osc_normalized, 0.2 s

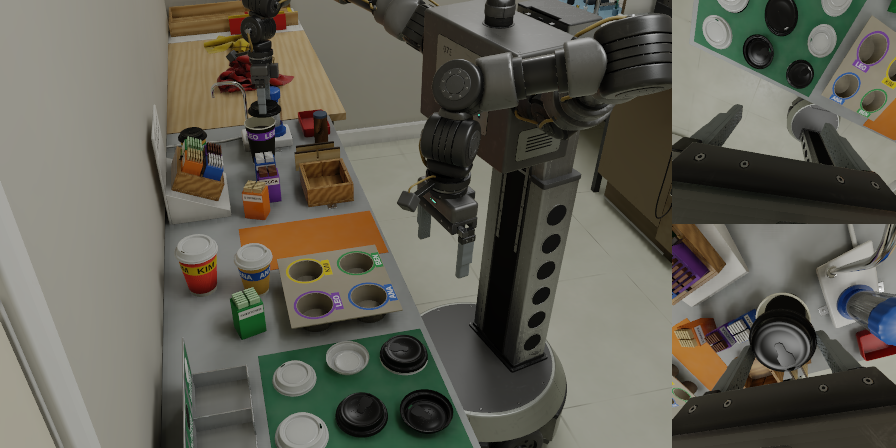R 448 -486 189, 6 12 -99, -42 -90 -13, 86. L 434 416 282, 0 0 -100, 0 -100 0, 110. Base. Camera 940 1158 955, -32 -76 -57, -91 41 -3

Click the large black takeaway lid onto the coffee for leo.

[0.072, -0.031, -0.118, 0.000, 0.000, 0.000, -0.51, 0.000, 0.000, 0.000, 0.000, 0.000, 0.000, -1.00, 0.000, 0.000, 0.000]
